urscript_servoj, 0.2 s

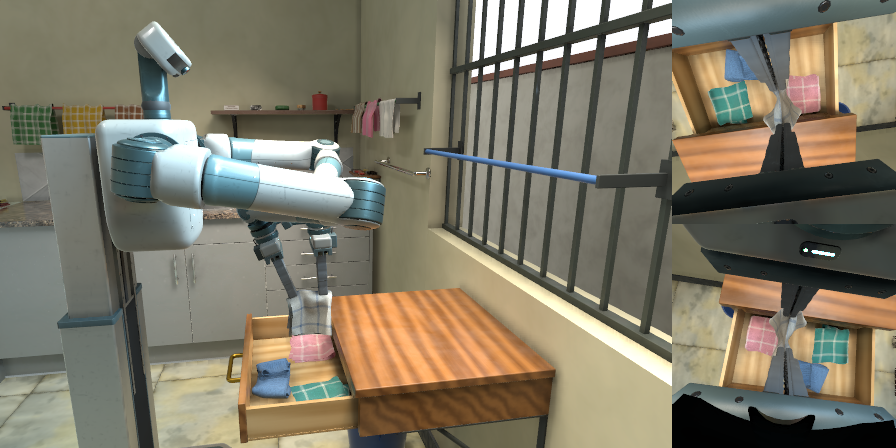R joints 81 4 -109 140 55 -100 137, 362 4 921, 35 0 -94, 0 -100 0, 3. L joints 88 16 -106 120 77 -77 -73, 447 3 923, 5 0 -100, 0 100 0, 2. Torso joints 773. Base. Camera 310 -1109 1372, 15 96 -23, 99 -16 -1
servoj([1.4124, 0.0784, -1.9090, 2.4393, 0.9562, -1.7463, 2.3982]) # right
rq_move(249) # right
servoj([1.5432, 0.2715, -1.8551, 2.1012, 1.3480, -1.3492, -1.2730]) # left
rq_move(251) # left
set_torso([0.773])
set_base([0.000, 0.000, 0.0000])

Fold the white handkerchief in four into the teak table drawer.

servoj([1.4203, 0.0760, -1.8956, 2.3958, 0.9646, -1.7239, 2.3599]) # right
rq_move(255) # right
servoj([1.5465, 0.3006, -1.8587, 2.0865, 1.3513, -1.3407, -1.3156]) # left
rq_move(246) # left
set_base([-0.007, -0.007, -0.0001])
